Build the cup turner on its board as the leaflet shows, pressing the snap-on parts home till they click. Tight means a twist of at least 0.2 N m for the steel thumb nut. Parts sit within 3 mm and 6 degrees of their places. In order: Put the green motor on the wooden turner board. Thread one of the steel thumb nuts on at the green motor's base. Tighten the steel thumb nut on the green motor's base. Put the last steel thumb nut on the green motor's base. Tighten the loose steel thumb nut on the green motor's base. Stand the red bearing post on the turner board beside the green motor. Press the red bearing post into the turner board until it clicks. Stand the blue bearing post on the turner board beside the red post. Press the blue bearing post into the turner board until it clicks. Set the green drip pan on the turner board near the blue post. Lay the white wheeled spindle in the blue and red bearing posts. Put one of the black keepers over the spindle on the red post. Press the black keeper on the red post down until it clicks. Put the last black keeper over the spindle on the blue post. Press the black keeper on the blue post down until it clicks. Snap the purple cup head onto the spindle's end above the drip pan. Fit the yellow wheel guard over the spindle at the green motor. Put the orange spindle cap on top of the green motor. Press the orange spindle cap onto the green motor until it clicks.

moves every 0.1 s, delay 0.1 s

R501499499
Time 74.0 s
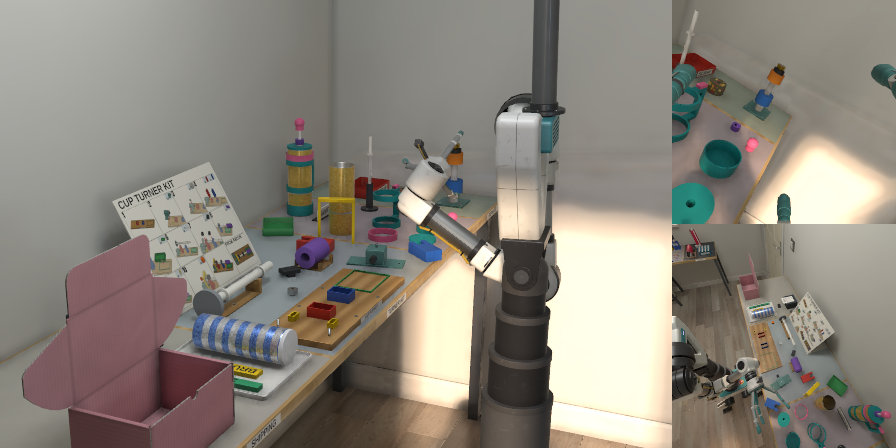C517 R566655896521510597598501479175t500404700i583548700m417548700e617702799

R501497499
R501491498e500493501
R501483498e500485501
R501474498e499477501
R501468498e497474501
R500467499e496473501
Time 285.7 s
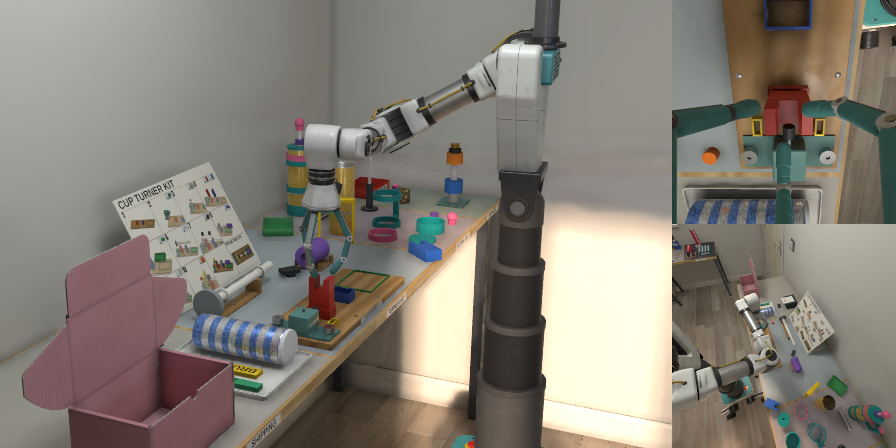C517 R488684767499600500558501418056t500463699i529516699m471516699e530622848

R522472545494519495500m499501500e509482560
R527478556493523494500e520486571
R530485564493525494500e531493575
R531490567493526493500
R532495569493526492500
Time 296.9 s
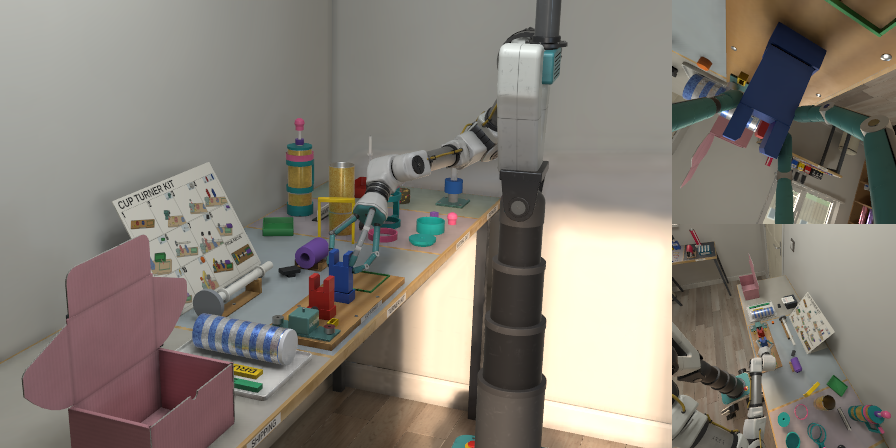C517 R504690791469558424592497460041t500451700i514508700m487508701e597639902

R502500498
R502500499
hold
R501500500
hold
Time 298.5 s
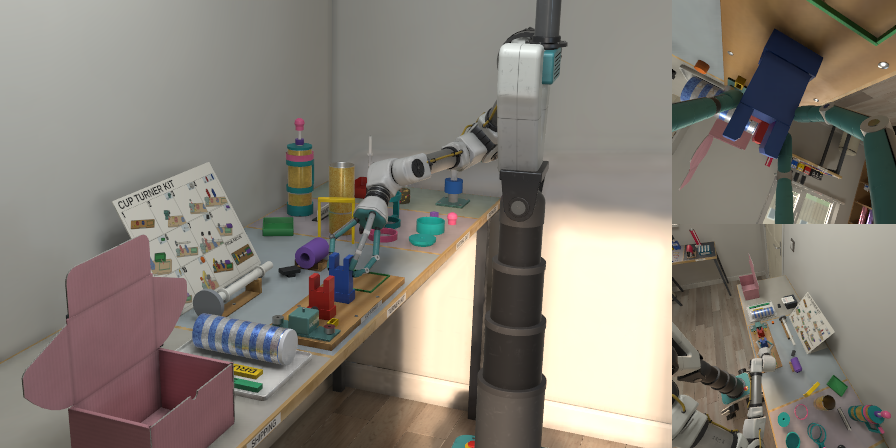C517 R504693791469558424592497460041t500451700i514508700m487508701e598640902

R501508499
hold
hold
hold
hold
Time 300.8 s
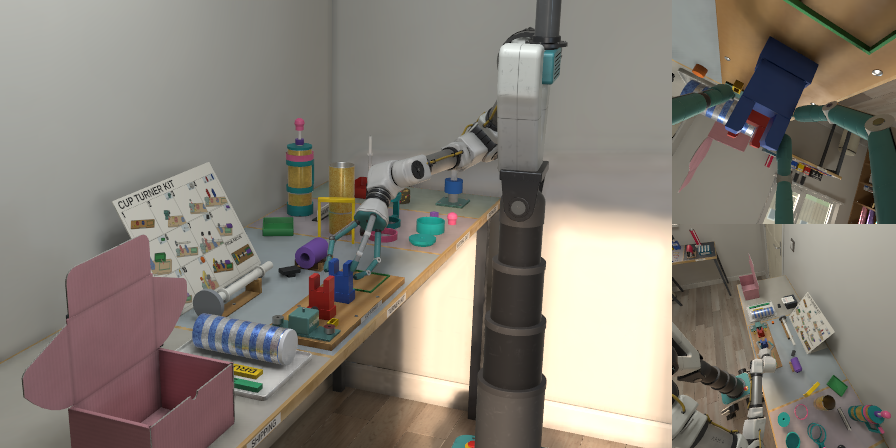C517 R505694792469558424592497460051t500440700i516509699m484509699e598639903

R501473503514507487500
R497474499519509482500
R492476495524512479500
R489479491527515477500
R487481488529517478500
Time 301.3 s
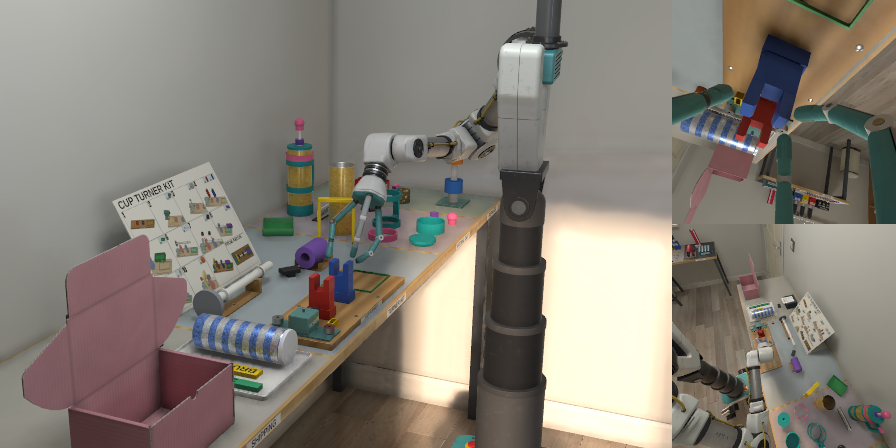C517 R505685794476576440586489451051t500440700i516509699m485509699e587638901

R487483487530517479500
R487487486530517481500
R487491487529517483500e424479444
R490496488526515486500e436473453
R492499491522512489500e449470465
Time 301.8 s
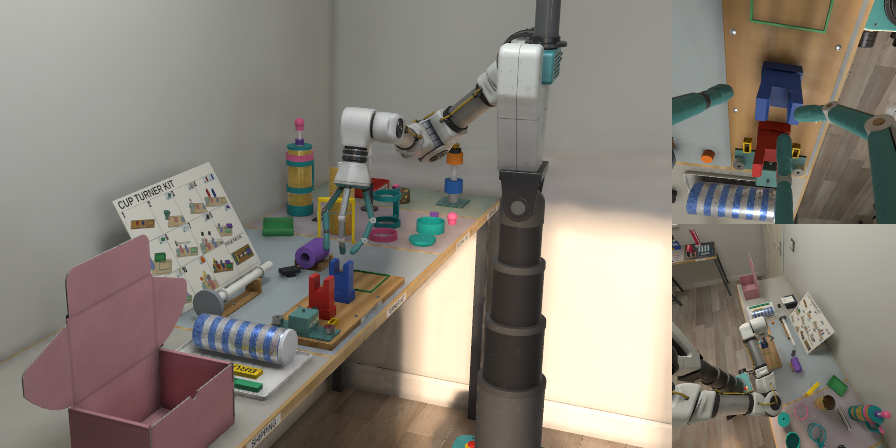C517 R501681792492598480568491428051t500440700i516509699m485509699e554635880

R496500495514508493500e467476479
hold
hold
R501499499
hold
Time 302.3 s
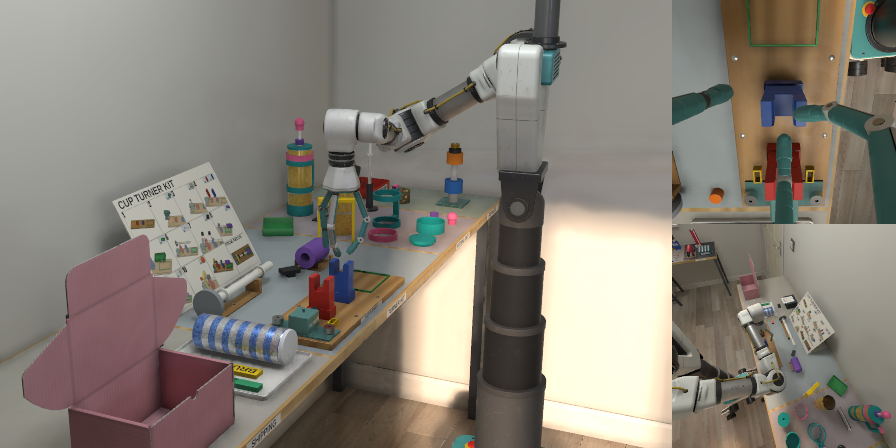C517 R499681791500600500559499419051t500440700i515509699m485509699e541627871

hold
Rt500504499i496498500m504497500e498496502
R500500498t500510499e497493503
R500502499t500511500i496498500m504497500e496490505
R500503499t500512500m502499500e496490505
R501504499501500501500t500512500e497493504
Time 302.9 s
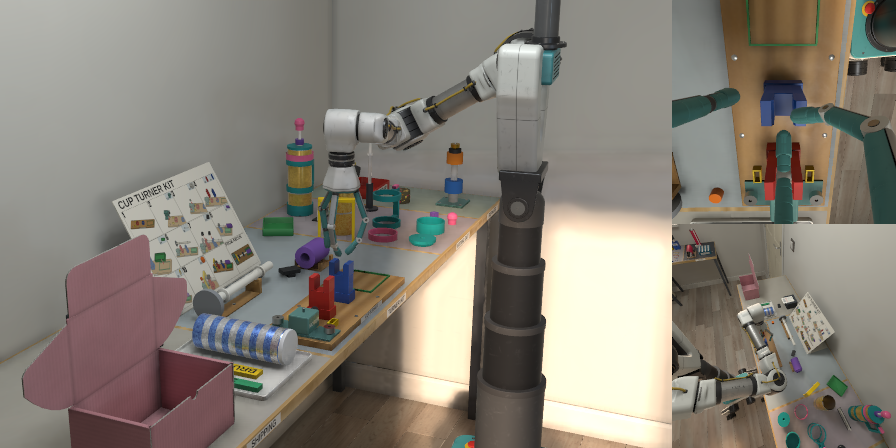C517 R499681791500600500559499419039t500448699i512507699m488506699e540625871

R501504499t500512500
R501505499t500512500
R500505499t500512500
R500505499t500512500
R500504498t500512500
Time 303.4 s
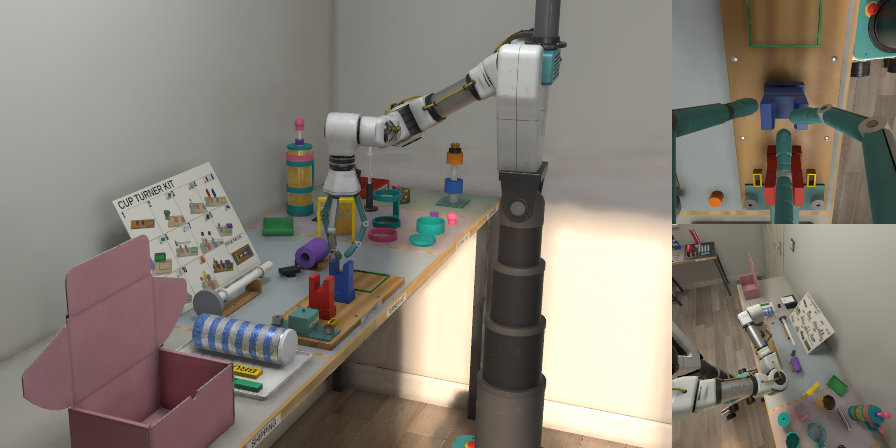C517 R499684791500600500559500419026t500467699i511506699m489506699e539624872

R500504498t500512500
R501505498t500512500
R501507499t500504499i493496498m507496498
R501510499t500512495i480489492m520489492
R501513499t500500501i499500500m501500500
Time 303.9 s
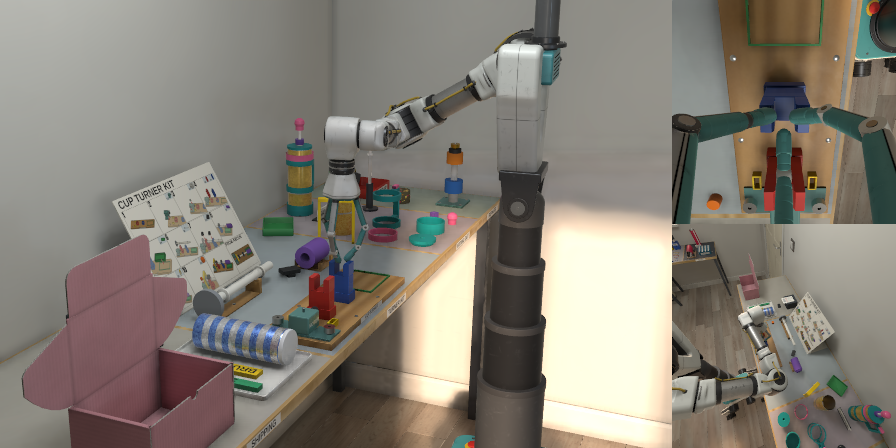C517 R499686791499600500559501419012t500486699i510506699m490505699e539624872

R502516499t500508499i493497497m507497497
R503520497t500513497i484493492m516493492
R503524496t500515496i482490491m518490491
R504527495t500510498i485493493m515493493
R505529494i486494494m513493494
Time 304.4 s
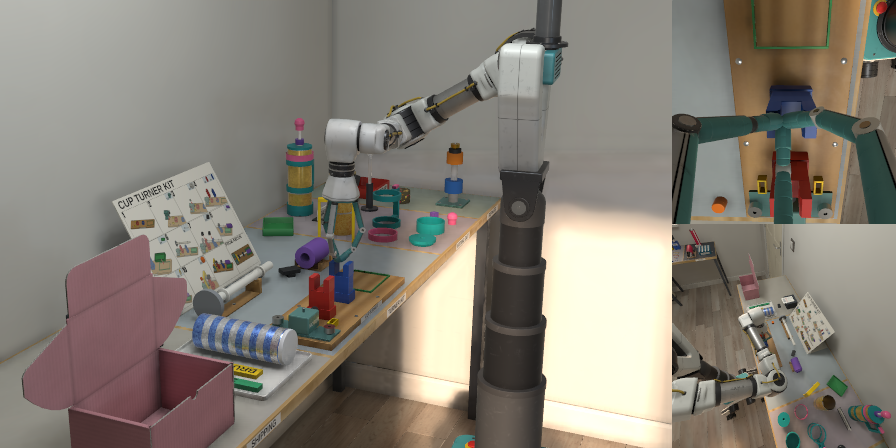C517 R497687792497600501559503419000t500493694i504501696m497502696e540625872

R505529493499499497500t500509499i484492493m515491493
R498500497500500500500t500510499i481491491m516489492
hold
hold
Rt500510498
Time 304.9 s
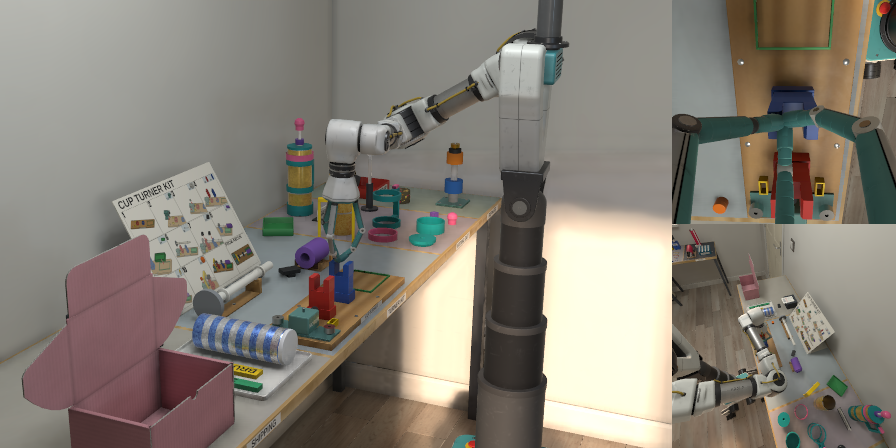C517 R497687792497600502559504419000t500494694i505500697m498503696e539625871

hold
R501501499
Rt500510497m516489492
R502500499i482491491m515489492
R502499499t500509497
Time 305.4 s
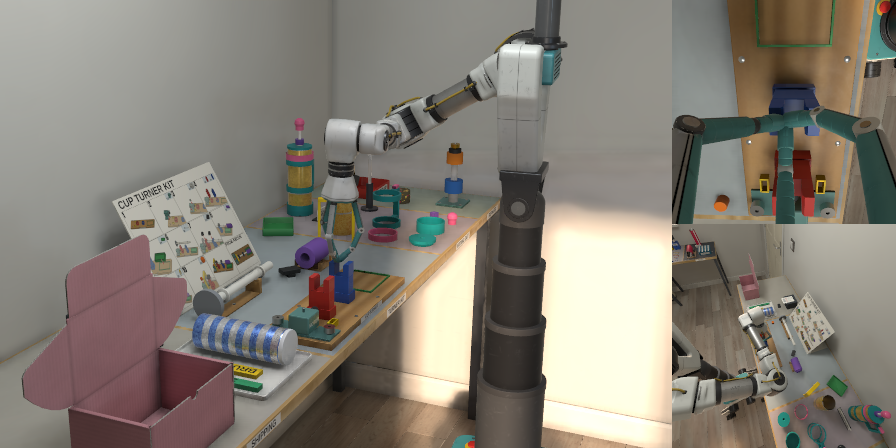C517 R497687792497600502559503419000t500495695i505501697m498503696e540625872

R503498499500500499500t500496501i496499497m502497498
R504496499500500498500t500466506i525517504m472515505
R504489500500500498500t500446505i548530503m449528503
R504481503501501498500t500449504i550530503m449529503e494485506
R500474514503502498500t500466498i538523499e489469514
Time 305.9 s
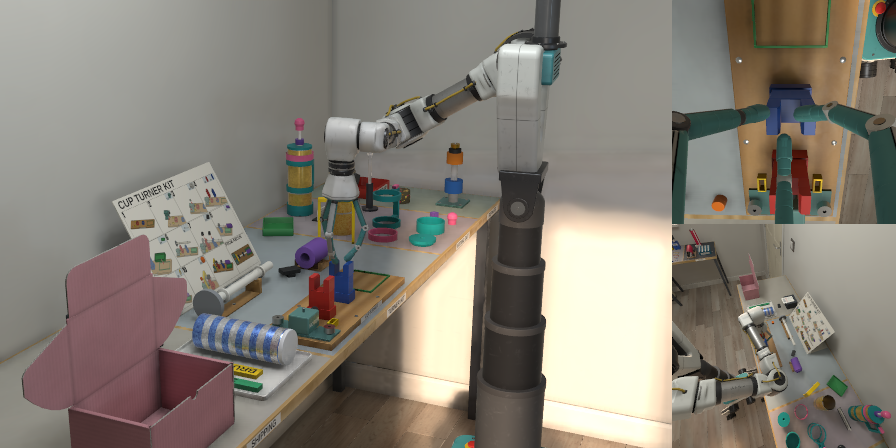C517 R497686792498600501559502419049t500464701i523513700m474515701e539624872

R495469526505504499500t500488498i513508498e485452521
R489471541508505499500t500496499i503502499m497502499e487445527
R484476552510507500500i499499500e492445529
R480483561512508501500e499456528
R479488565513508501500
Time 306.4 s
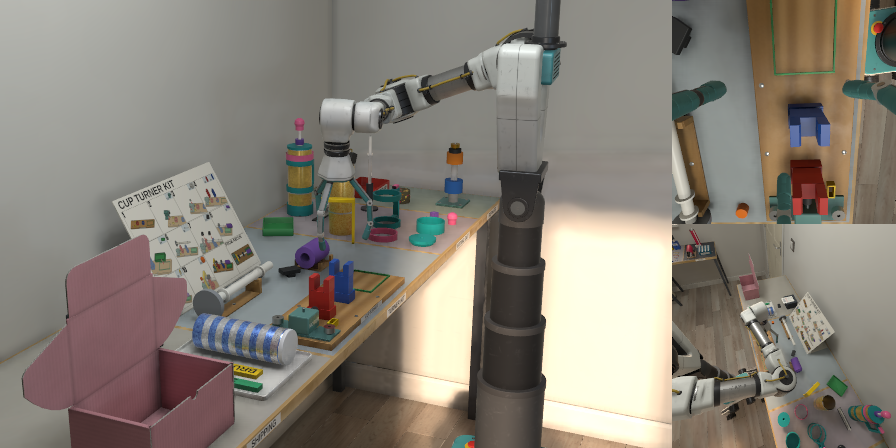C517 R495675804499600509554508417121t500433699i559534699m442533700e535607880

R478492567513508502500e507471524
R478495568513508502500e507468523
R478497568513508503500
R478499568513507503500
R478501568513507503500
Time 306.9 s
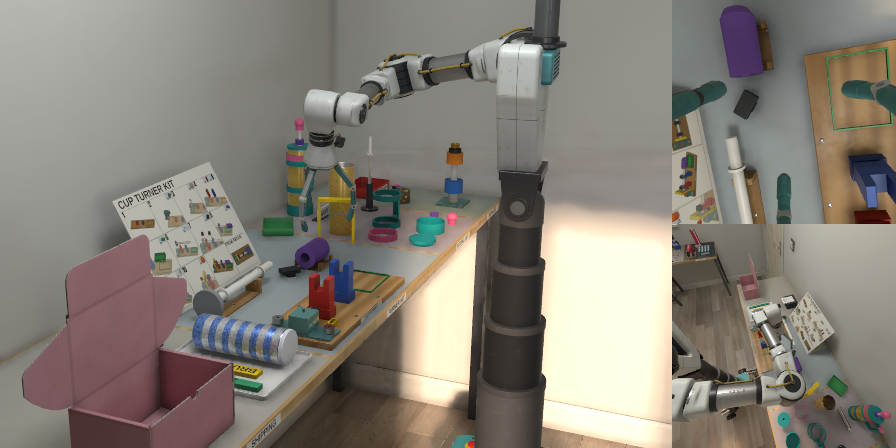C517 R485672833499596526544524414121t500433699i558534699m442533699e537594890

R478502568513507503500
R478503568513508504500
R478504568513507504500
R478505568513507505500
R479506568513507505500e507497508
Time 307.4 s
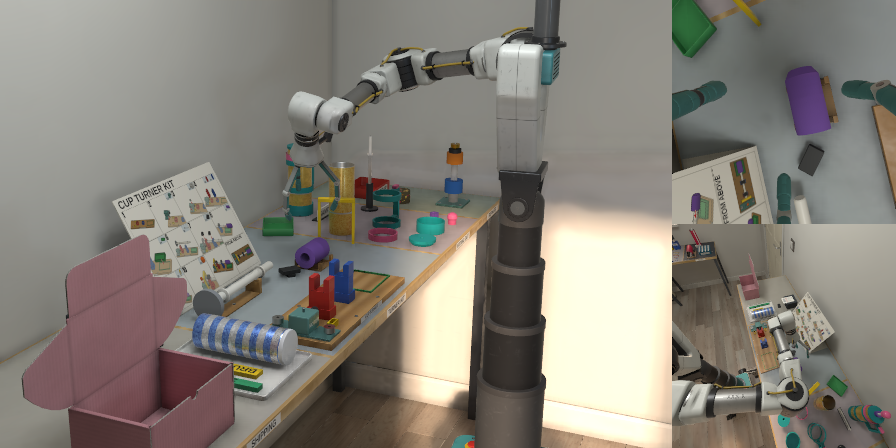C517 R476673862498590543534541415121t500433699i558533699m442533699e540591895

R479507568513507505500
R479508568513506506500
R479509567513506506500
R479511567513506506500
R479512567513506506500
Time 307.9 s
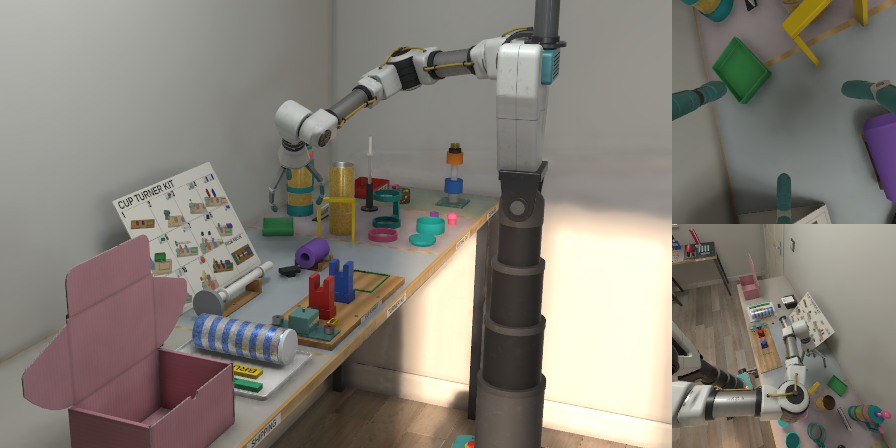C517 R466676891497581558522557421121t500433699i558533699m442533699e542591897

R480515567513506506500
R481518566513505507500
R482521565513505507500
R484525558512504506500
R487529551510503505500
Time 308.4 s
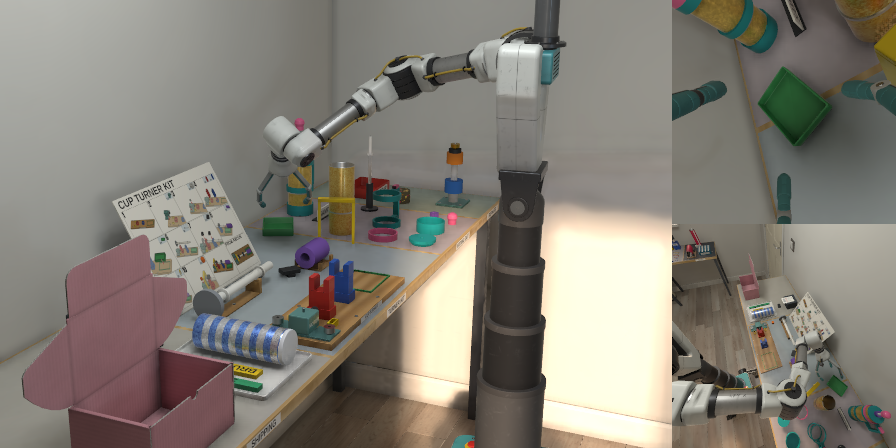C517 R457682920497570571510571431121t500433699i558533699m442533699e541597894

R491528538508502504500
R495525526505501504500
R498516514
R500508506
hold
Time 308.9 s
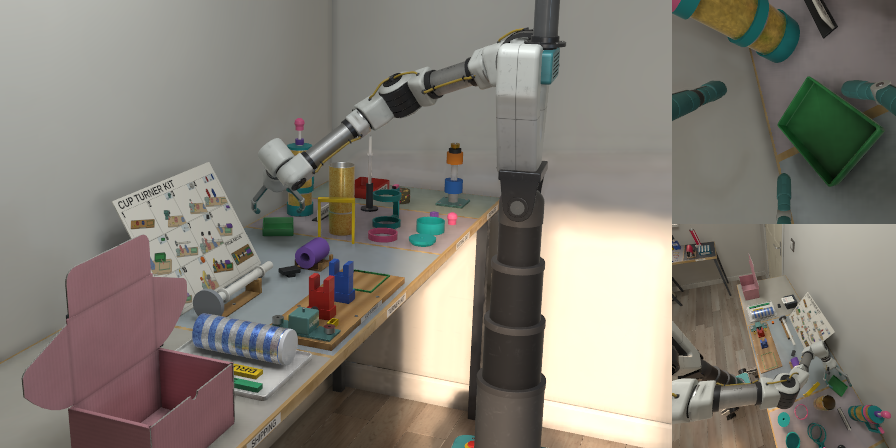C517 R453693936496562578504578438121t500433699i558533699m442533699e539607886

hold
hold
hold
R501502499
R501506501501500500500
R501514504501501500500
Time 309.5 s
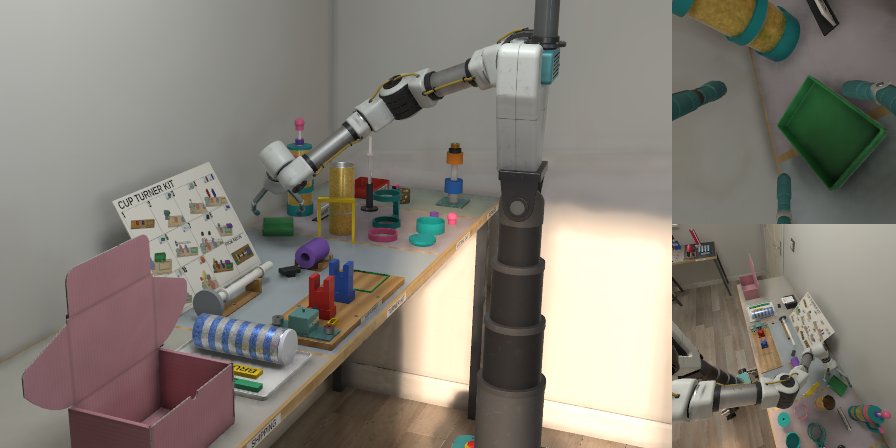C517 R453694937495562578504578438121t500433699i558533699m442533699e539608886

R500520508
R500524509
R500523510
R501519508
R501513506
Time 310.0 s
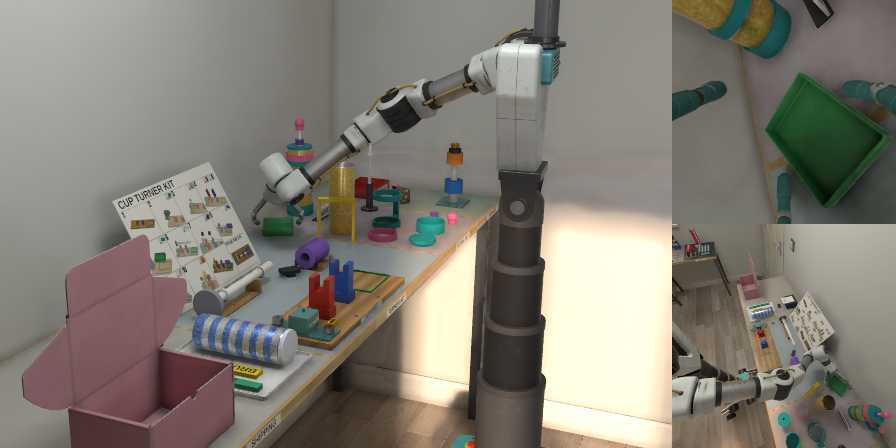C517 R453703941496562579503579439121t500433699i558533699m442533699e537615878

hold
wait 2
R502498499
hold
hold
Ri490494501m510494501
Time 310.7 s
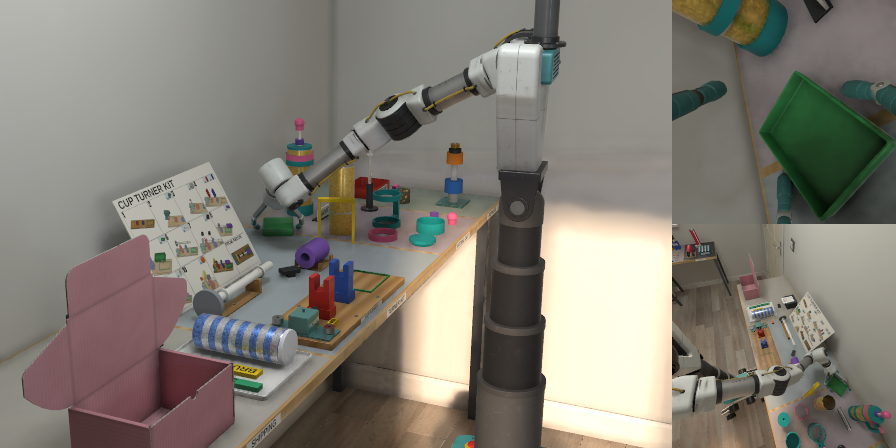C517 R452706942496561579503579439121t500433699i558533699m442533699e537619873

hold
Ri490494500m510494500
Ri491495500m508495500
Ri489495500m510495500
hold
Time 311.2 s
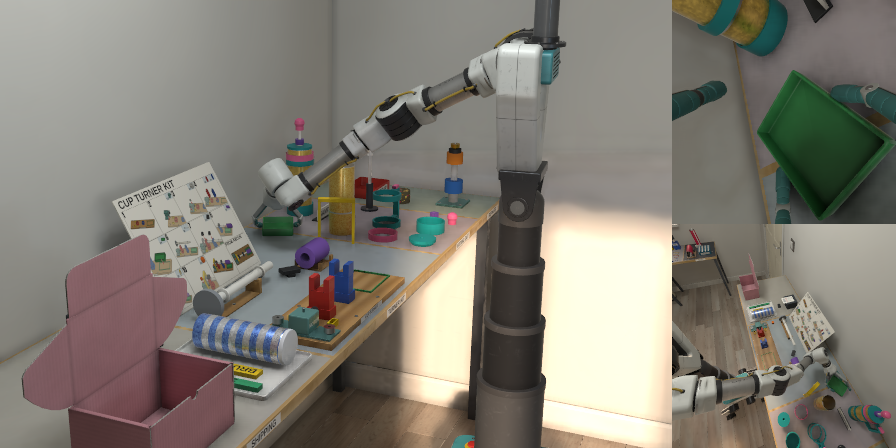C517 R452706942496562579503579439107t500433699i550527700m450527700e537619873

Ri491498500m510498500
Rm510499500
hold
Ri491499500
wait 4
R503496498
R504496498
hold
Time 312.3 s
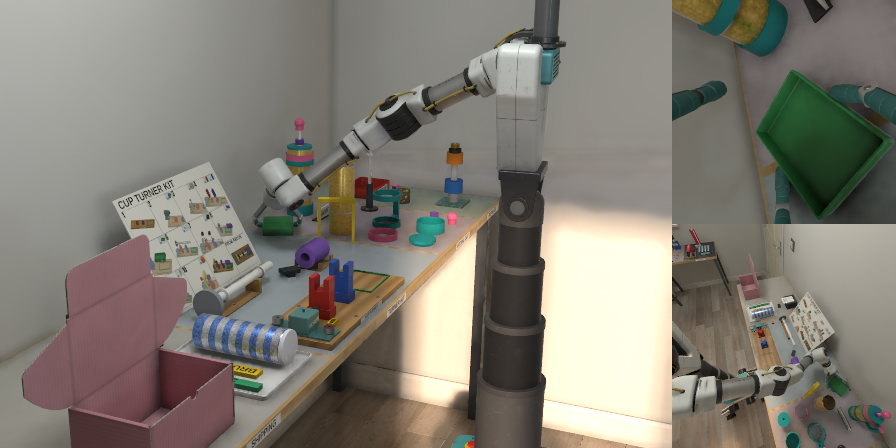C517 R452706942496561579503579439106t500433699i549526700m451527700e537619873

R503497499
hold
hold
hold
R502494498
R502489498
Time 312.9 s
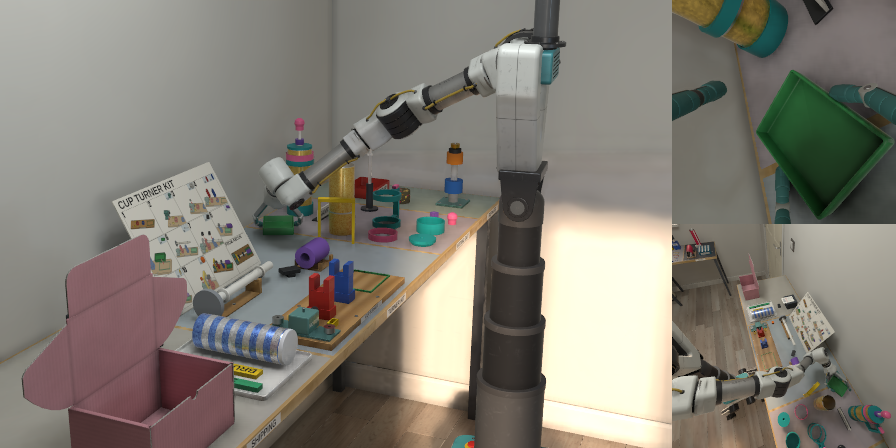C517 R453706942496562579503579439106t500433699i549526700m451527700e537618875

R502482499
R502479499
R502482499
hold
hold
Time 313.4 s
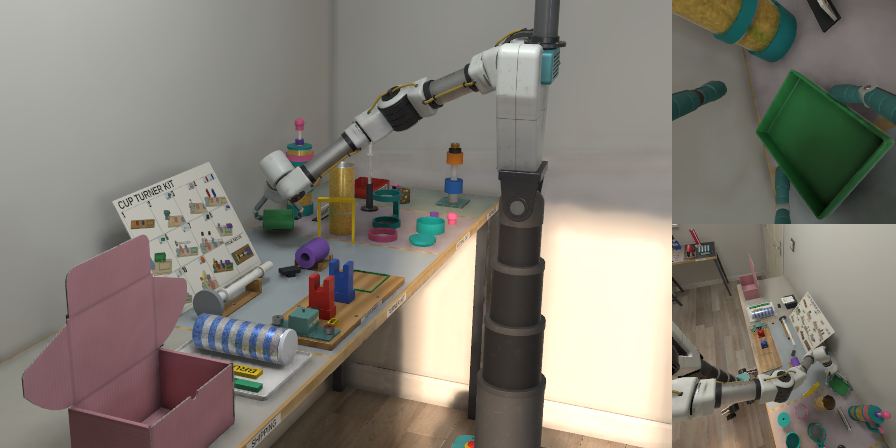C517 R453700942496561579503579439106t500433699i549526700m451527700e538614881

hold
hold
hold
hold
hold
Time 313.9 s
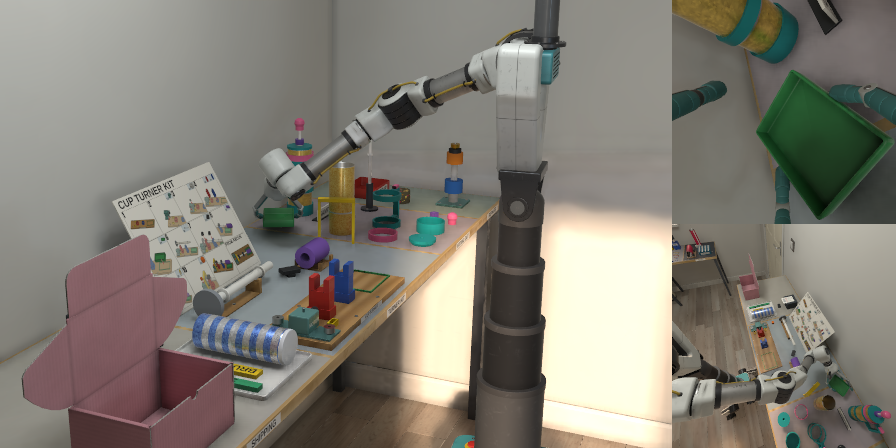C517 R453700942496561579503579439106t500433699i549526700m451527700e538613881

R500499499
hold
hold
R502498498
hold
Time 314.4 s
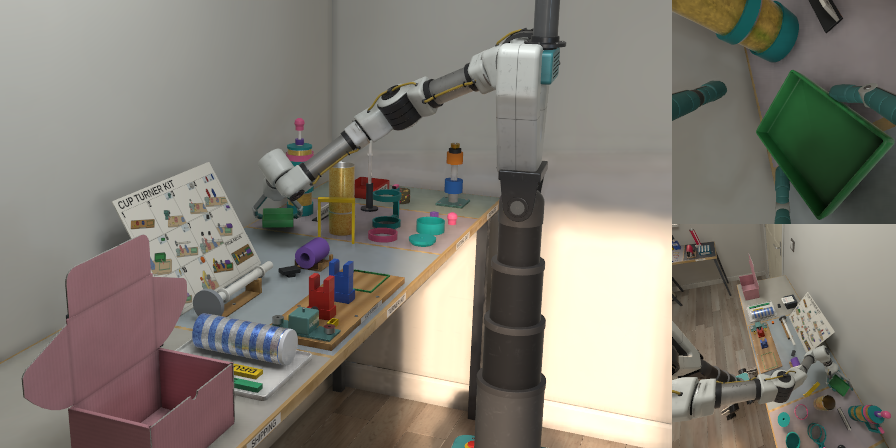C517 R452700942496562579503579439106t500433699i549526700m451527700e538613881

hold
R502494498499501502500
R502490497498503504500
R504481495495507509500e506483520
R506472491491511514500e512475532
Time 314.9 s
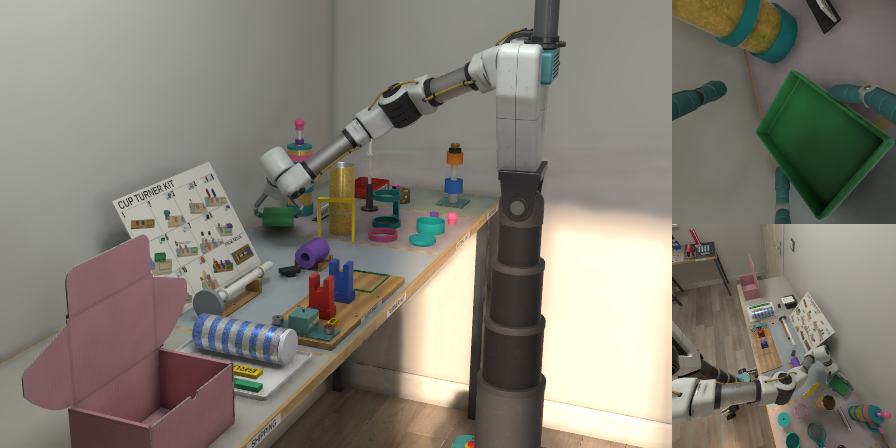C517 R453699942496563578500578437106t500433699i549526700m451527700e539612882

R509463484487517520500
R513458477484521524500
R516457470482524526500
R518459465481526526500
R520464460480527525500
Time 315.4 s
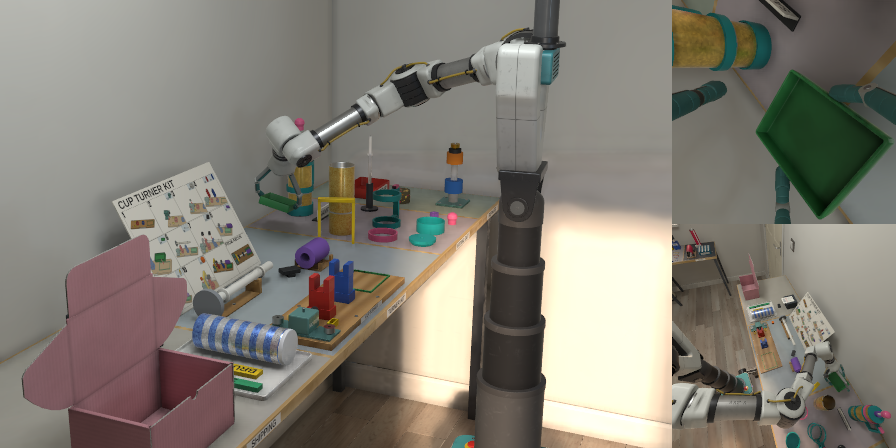C517 R457686934494575565462559429106t500433699i549526700m451527700e547602898

R521468458480528524500e529490527
R522473456479529522500
R523476455479530521500
R524480454479531519500
R525483453478532517500
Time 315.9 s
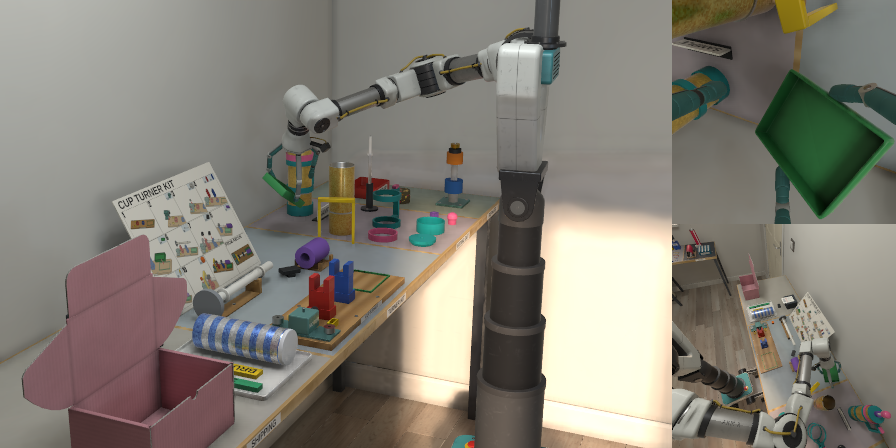C517 R465675915488589545422520441106t500433699i549526700m451526700e559598910

R524485453478533515500
R524487453477533514500
R524488453477533513500e525506511
R525490453477533511500e526506511
R525492452477534509500e526506510
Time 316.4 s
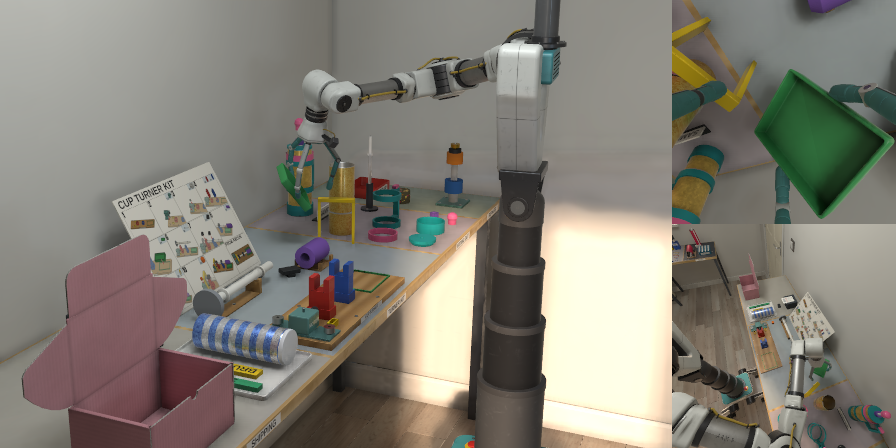C517 R475671895484596521402488481106t500433699i549526700m451526700e570601916

R525494452476534507500
R525496452475534505500
R525497452475534504500
R525499452475534502500
R525500452475534500500
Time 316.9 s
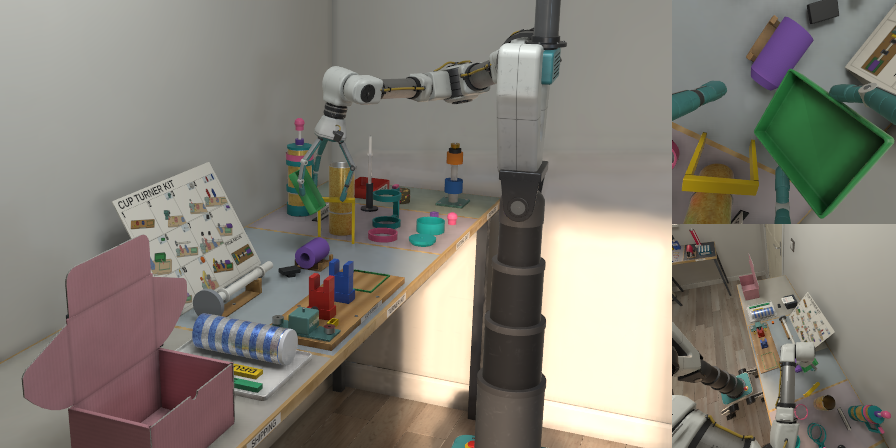C517 R485669875479598497408482534106t500433699i549526700m451526700e580604919

R524502452474534498500
R524503452474533497500
R524506452474533496500
R525508452474532494500
R525510452473532492500
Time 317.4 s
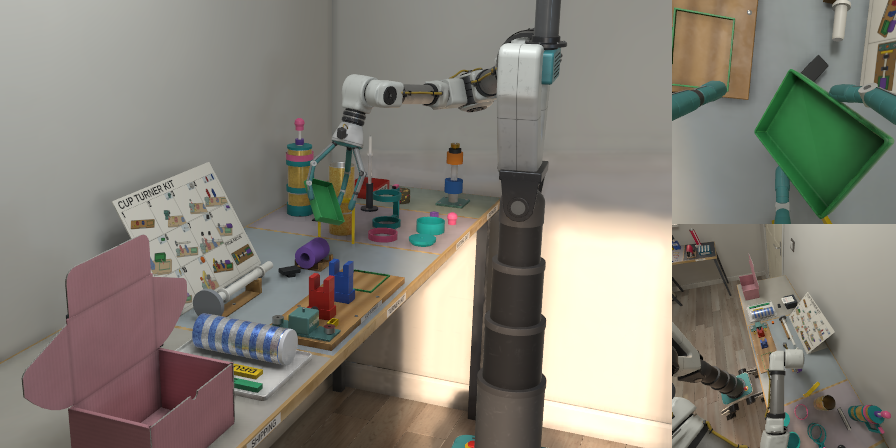C517 R494671854475593473434504575106t500433699i549526700m451526700e590610920

R524512453473531490500e529513500
R524516454472530489500e529512499
R523519455472529488500
R522524456472528486500
R521528459472527484500
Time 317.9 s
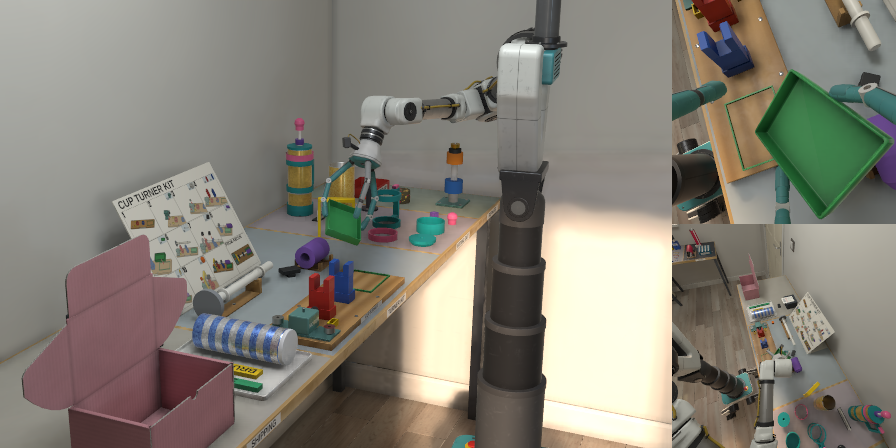C517 R504676834472582450474543586106t500433699i549526700m451526700e600616919

R519534464472526483500
R516539469473525483500
R512541477476521484500
R509540483481517486500
R506533490487511491500
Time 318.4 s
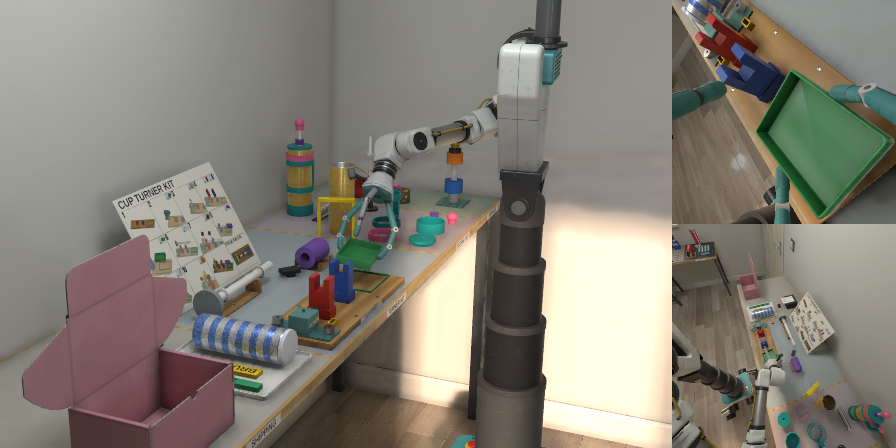C517 R510690820470567432515573566106t500433699i549526700m451527700e610625915

R504526494492507494500
R502515497
hold
hold
hold
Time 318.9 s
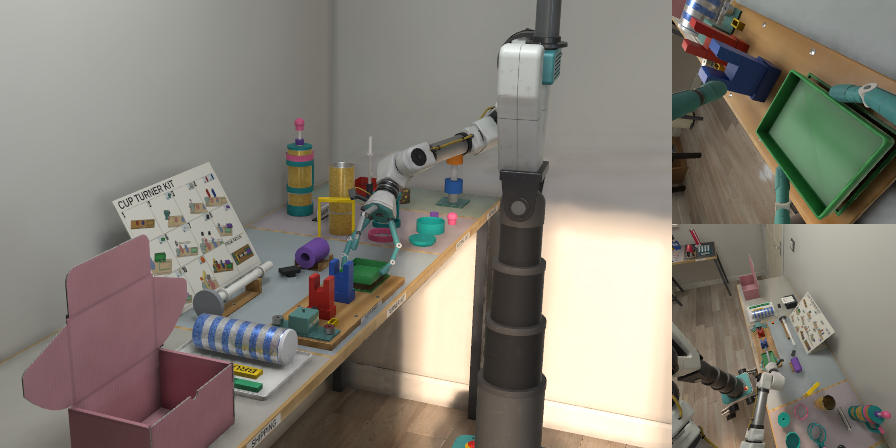C517 R511698818468563429526578557106t500433699i549526700m451527700e612630912

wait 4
R500500499
hold
hold
R500499498
hold
